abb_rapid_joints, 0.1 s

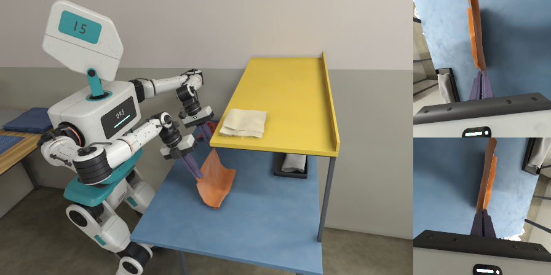R joints 103 25 -96 113 77 -78 -6, 470 -28 136, 39 11 -91, 91 10 41, 2. L joints 85 52 -76 129 71 -92 -10, 448 185 135, 41 -3 -91, -91 -10 -41, 2. Torso joints 289. Base. Camera 887 -815 841, -36 77 -52, 92 37 -9
T_ROB_R: MoveAbsJ [102.5,25.1,-96.0,113.2,76.8,-77.8,-6.5], vmax, fine, tool0;
T_ROB_R: g_MoveTo 2.5;
T_ROB_L: MoveAbsJ [85.0,52.3,-76.3,129.0,70.7,-91.8,-10.5], vmax, fine, tool0;
T_ROB_L: g_MoveTo 2.3;
Set_torso [289.1];
Set_base [0.0,0.0,0.0];

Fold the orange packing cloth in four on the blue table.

T_ROB_R: MoveAbsJ [100.8,24.7,-96.6,113.8,79.2,-78.6,-6.0], vmax, fine, tool0;
T_ROB_R: g_MoveTo 0.0;
T_ROB_L: MoveAbsJ [83.8,52.7,-77.9,130.0,73.0,-91.5,-9.2], vmax, fine, tool0;
T_ROB_L: g_MoveTo 0.0;
Set_base [0.1,-0.1,0.0];
